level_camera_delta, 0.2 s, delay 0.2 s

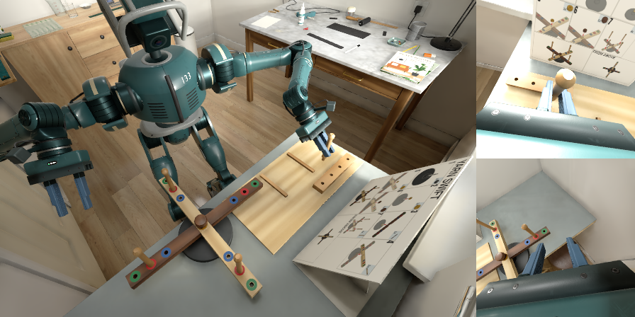R -393 462 258, 22 72 -66, -95 1 -31, 43. L 267 586 511, 53 66 -54, -72 0 -70, 13. Base. Camera 716, -4 77 64, 100 5 0

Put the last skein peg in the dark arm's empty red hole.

R500500500 L405485464500530500487
